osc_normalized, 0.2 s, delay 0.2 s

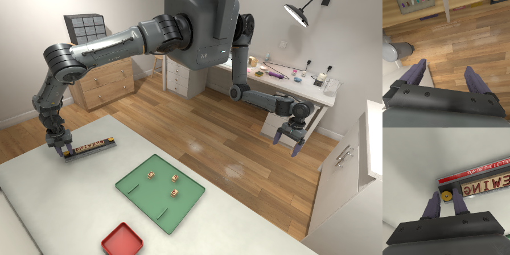R -213 -665 838, 0 -1 -100, 26 97 -1, 32. L 520 124 977, 8 -12 -99, -98 19 -10, 94. Base. Camera 643 -690 1580, -53 57 -63, 67 73 10

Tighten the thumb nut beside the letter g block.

[0.000, 0.000, 0.000, 0.000, 0.000, 0.000, 0.60, 0.000, 0.000, 0.000, 0.000, 0.000, 0.000, -1.00, 0.000, 0.000, 0.000]
